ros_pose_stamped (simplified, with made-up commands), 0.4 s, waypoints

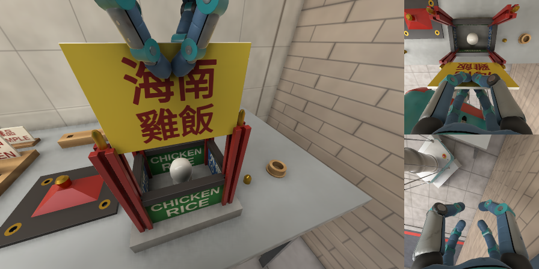R 272 -399 323, 0 0 -100, 8 -100 0, 37, tips 0 -25 123, 25 0 124, 0 25 123, -25 0 123. L 277 82 294, 0 1 -100, 97 -23 0, 5, tips 0 10 123, 10 0 123, 0 -9 123, -10 0 122. Base. Head 15 35. Camera 162 23 308, 79 21 -57, 26 -97 0
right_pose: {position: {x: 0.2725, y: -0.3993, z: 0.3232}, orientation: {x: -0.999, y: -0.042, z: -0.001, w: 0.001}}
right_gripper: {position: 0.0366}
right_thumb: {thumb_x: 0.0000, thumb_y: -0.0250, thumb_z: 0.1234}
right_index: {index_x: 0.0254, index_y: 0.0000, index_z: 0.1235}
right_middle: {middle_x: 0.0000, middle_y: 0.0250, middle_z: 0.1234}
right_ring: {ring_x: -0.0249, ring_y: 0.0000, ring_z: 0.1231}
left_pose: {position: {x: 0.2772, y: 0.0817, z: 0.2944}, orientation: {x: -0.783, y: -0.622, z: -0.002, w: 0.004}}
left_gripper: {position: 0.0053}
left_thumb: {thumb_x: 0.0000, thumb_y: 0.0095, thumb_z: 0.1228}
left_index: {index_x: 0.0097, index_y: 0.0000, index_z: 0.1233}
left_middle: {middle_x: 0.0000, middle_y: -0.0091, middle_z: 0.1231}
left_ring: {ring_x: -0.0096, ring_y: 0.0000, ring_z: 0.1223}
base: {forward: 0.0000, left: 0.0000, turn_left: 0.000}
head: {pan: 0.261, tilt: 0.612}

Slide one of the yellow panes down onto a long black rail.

right_pose: {position: {x: 0.2724, y: -0.3993, z: 0.3232}, orientation: {x: -0.999, y: -0.042, z: -0.001, w: 0.001}}
right_gripper: {position: 0.0368}
right_thumb: {thumb_x: 0.0000, thumb_y: -0.0255, thumb_z: 0.1233}
right_index: {index_x: 0.0260, index_y: 0.0000, index_z: 0.1235}
right_middle: {middle_x: 0.0000, middle_y: 0.0247, middle_z: 0.1233}
right_ring: {ring_x: -0.0246, ring_y: 0.0000, ring_z: 0.1231}
left_pose: {position: {x: 0.2785, y: 0.0825, z: 0.2391}, orientation: {x: -0.783, y: -0.622, z: -0.001, w: 0.004}}
left_gripper: {position: 0.0000}
left_thumb: {thumb_x: 0.0010, thumb_y: -0.0001, thumb_z: 0.1176}
left_index: {index_x: -0.0050, index_y: 0.0020, index_z: 0.1151}
left_middle: {middle_x: 0.0020, middle_y: 0.0039, middle_z: 0.1160}
left_ring: {ring_x: 0.0005, ring_y: 0.0020, ring_z: 0.1173}
base: {forward: -0.0002, left: 0.0000, turn_left: -0.001}
head: {pan: 0.260, tilt: 0.612}
